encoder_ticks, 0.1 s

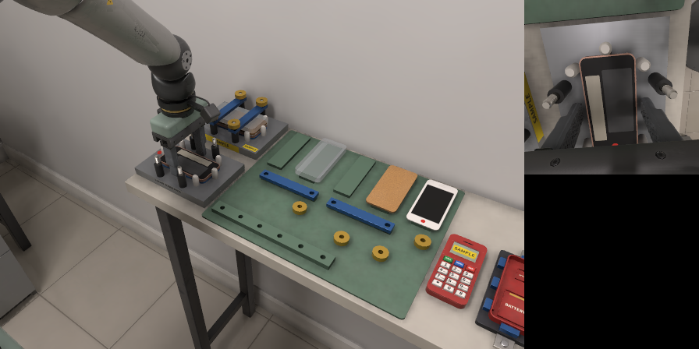R joints 2 35 9 101 -8 45 101, 564 50 885, 0 0 -100, -100 -1 0, 67. Torso joints 500. Base. Camera 98 -479 1439, 60 45 -66, 57 -82 -4
2066,2450,2155,3195,1957,2555,3202,67,500,0,0,2048

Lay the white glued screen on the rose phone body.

2067,2441,2156,3193,1959,2566,3200,67,500,0,0,2048
